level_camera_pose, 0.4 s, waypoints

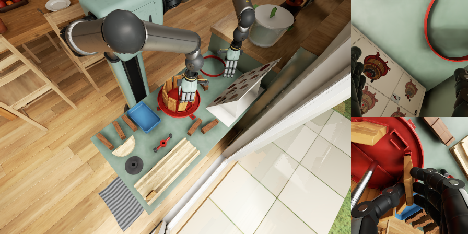R 62 713 476, -10 99 -8, 15 -7 -99, 7, tips 0 -14 145, 23 10 147, 0 11 146, -23 11 147. L 351 777 764, 1 100 0, 6 0 100, 126, tips 0 76 145, 23 -74 147, 0 -74 147, -23 -74 147. Base. Camera 912, 2 89 45, 100 -2 0
R516678369490599492515493401007t500500500i500500500m500500500r500500500 L588694441501600500506500600126t500500500i500500500m500500500r500500500 B500500500

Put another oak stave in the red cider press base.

R516681368489599494514495401000t500509497i500495498m500496498r500496499
